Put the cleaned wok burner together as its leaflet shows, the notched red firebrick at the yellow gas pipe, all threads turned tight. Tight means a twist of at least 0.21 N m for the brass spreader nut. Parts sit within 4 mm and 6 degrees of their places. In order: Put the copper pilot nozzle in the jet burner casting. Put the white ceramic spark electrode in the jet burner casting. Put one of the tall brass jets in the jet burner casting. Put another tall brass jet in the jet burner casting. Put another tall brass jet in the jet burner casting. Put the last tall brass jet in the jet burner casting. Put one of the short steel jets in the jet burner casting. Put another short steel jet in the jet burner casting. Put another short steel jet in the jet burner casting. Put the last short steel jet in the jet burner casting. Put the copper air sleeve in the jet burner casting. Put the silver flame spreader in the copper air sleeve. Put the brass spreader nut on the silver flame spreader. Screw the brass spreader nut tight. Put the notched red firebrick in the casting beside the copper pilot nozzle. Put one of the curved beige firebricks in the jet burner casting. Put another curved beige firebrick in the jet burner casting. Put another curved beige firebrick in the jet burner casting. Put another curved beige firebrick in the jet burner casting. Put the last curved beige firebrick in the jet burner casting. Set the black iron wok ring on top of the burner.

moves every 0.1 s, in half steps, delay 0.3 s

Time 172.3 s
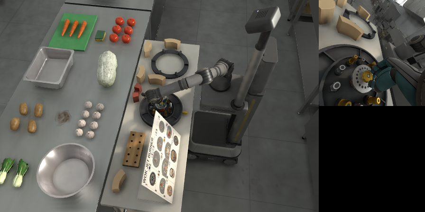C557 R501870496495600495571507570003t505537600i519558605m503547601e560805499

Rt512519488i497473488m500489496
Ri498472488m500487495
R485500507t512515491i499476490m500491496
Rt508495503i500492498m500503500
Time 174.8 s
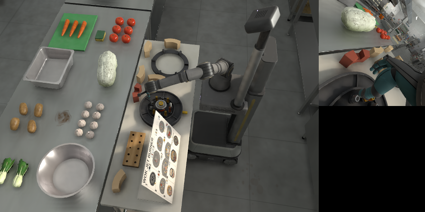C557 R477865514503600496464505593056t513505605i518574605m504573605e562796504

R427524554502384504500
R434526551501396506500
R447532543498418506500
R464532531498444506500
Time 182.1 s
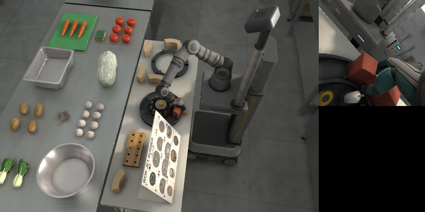C557 R529880494501600498599499487032t513516604i517560605m504560605e545800551

R499504502499502502500t500499500i500502500
R500500503t500499500i500502500m500502500
R502494501t500499499i500503500m500503500
R502480501t500496500i500507501m500508500
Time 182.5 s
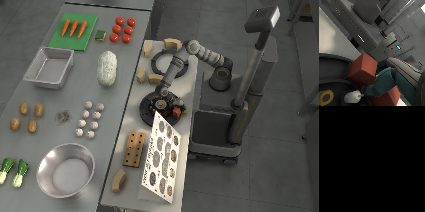C557 R529880494501600498599499487035t512513605i517560605m503560605e545800551

R502460501500498500500t501491500i500513501m500514500
R499430502i500509500m500510500
R495406507500502500500t500496500
R480404525500526500500m500501500
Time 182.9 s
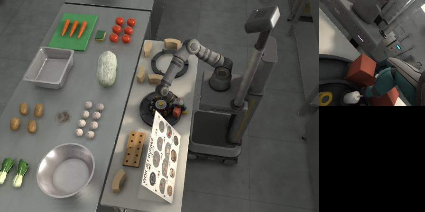C557 R529879494500600498599499486043t512510604i517566605m503566605e546799551

R464418548500554500500t500501500i501501500
R445450571501582498500
R433474585501600498500
R425492592501608498500
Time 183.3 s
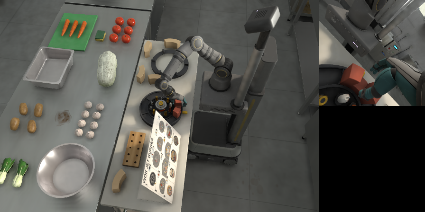C557 R526864497500600498597500475056t513505604i517573605m503573605e552792554

R421500594500612500500
R421504594500612500500
R423504595500614500500
R423504595500614500500
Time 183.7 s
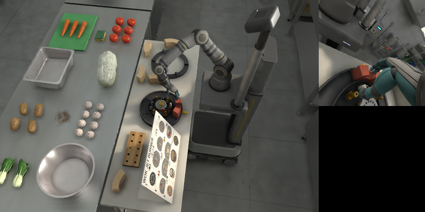C557 R517861508499600499574500433056t513505604i518573605m503573605e558789561

R422502597500614500500
R422504597500612500500
R422504597500612500500
R423504595500612500500
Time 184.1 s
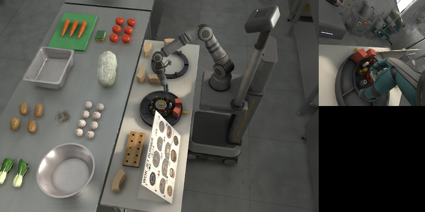C557 R503862525499600500513500401056t513505604i518573605m503573605e567785568

R423504595500612500500
R423502595500612500500
R421502594502614501500
R421502594502614501500
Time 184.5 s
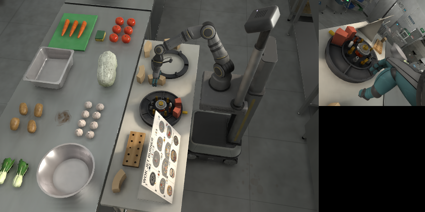C557 R490863540500600500453500412056t513505604i518573605m503573605e571782568

R421502594502614501500
R422504592502612501500
R425506589502608501500
R436514573500590503500
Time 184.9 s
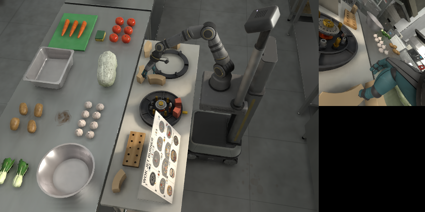C557 R478864555501600500410501456056t513505604i518573605m503573605e569781563

R451522551502566504500
R472524529502538504500
R486520512
R495514504
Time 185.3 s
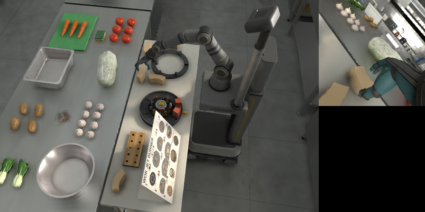C557 R468866568501600499400501507056t513505604i518573605m503573605e562783555

R497506500503502500500
hold
hold
R500500500500500500500
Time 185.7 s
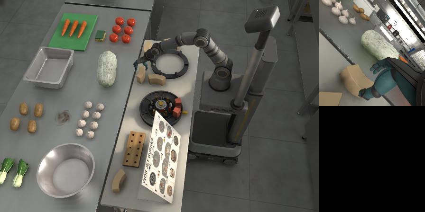C557 R466868569500600500401500515056t513505604i518573605m503573605e560784553

hold
R500512500t500505500i500494500m500495500
R501534498
R500546497t500505500i500494500m500495500
R501546498t500505500i500495500m500495500
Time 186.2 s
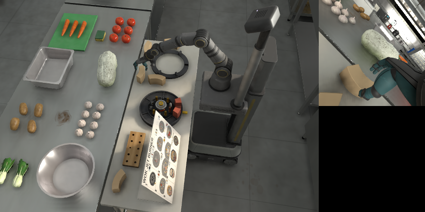C557 R466868569500600500401500516056t513505604i518573605m503573605e560784553

R500532500t500504500i500495500m500495500
Rt500504500i500495500m500495500
R500506500t500504500i500495500m500495500
Rt500504500i499500500m500495500
